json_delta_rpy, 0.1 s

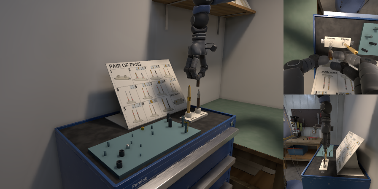R 640 -423 180, 0 0 -100, 16 99 0, 4, tips 0 -15 159, 15 13 161, -15 9 159. Base. Camera 304 400 312, 62 -75 -23, -77 -63 -2

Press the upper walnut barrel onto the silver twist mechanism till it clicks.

{"arm": {"position": {"x": -1.1, "y": -0.3, "z": -2.4}, "grip": 0.00}}
